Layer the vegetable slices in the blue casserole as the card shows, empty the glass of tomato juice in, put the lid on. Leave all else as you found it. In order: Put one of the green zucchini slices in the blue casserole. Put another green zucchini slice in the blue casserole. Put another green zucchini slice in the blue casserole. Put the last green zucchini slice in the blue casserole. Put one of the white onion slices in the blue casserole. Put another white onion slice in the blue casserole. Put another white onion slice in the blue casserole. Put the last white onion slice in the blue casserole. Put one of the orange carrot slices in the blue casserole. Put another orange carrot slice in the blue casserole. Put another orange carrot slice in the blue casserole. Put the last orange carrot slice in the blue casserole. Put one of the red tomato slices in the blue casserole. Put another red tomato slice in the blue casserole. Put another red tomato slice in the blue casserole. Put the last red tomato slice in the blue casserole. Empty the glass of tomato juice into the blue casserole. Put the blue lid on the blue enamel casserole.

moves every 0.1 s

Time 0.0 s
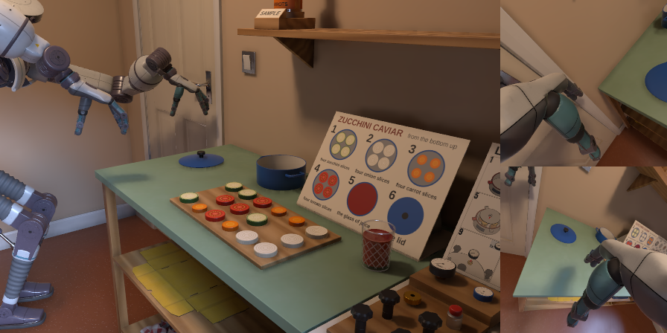C518 R376587619500600500598500521119t521486652i530630654m506630655e266466575 L432598743500600500402500479119t522514652i530370654m506370654e339586823

hold
hold
B500498500
B501496500
B501494499
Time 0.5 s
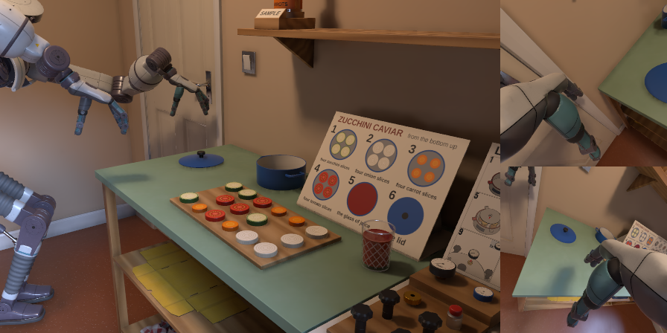C518 R377586618500600500598500521119t521486652i530630654m506630655e266466574 L432598742500600500402500479119t522514652i530370654m506370654e340586822

B502492499
B502490499
B502488499
B502486499
